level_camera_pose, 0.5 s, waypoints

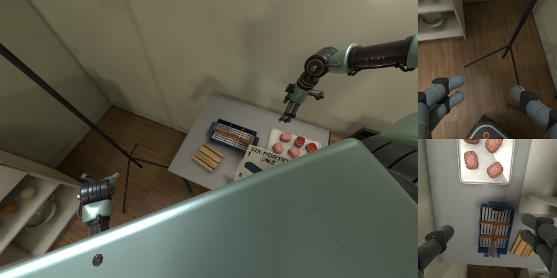R 324 561 432, -5 100 2, -27 1 -96, 86, tips 0 -52 145, 12 51 147, -12 51 147. L -429 708 148, -41 87 28, 57 0 82, 59, tips 0 39 145, 12 -37 147, -12 -38 147. Base. Camera 877, 0 89 46, 100 0 0
R581640358495600502473501404086t500500500i500500500m500500500 L393677287459587528557500582059t500500500i500500500m500500500 B500500500

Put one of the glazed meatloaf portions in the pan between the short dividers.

R603657357494600506529508405086
